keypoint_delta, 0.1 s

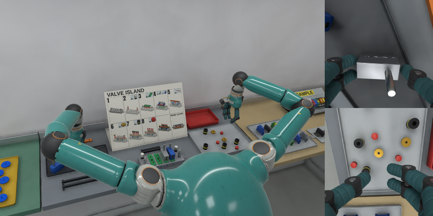R 407 826 1130, 0 100 0, -36 0 93, 22, tips 0 -20 145, 12 19 146, -12 19 147. L -336 945 957, -1 100 0, 12 0 99, 60, tips 0 39 146, 12 -38 147, -12 -38 147. Base. Camera 982, 4 57 82, 100 -7 0

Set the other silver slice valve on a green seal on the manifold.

R500500500502500496498500504t500499500i500501500m500500500 L500501500499500491501500509t500495500i500505500m500505500 B500500500
